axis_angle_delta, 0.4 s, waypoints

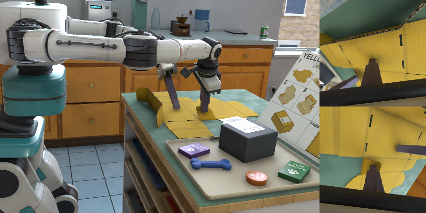R 623 -94 38, 17 40 -90, -13 92 38, 0. L 545 -1 18, 27 -43 -86, 9 90 -42, 0. Base. Camera 187 -1207 433, 22 92 -32, 97 -22 6

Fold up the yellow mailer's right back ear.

right position: 0.0 1.1 -1.6; rotation: -0.96 0.00 -0.29 2.8; gripper: 0.0
left position: -0.3 0.1 -1.5; rotation: 0.56 0.82 -0.09 1.5
base: 0.0 0.0 0.0
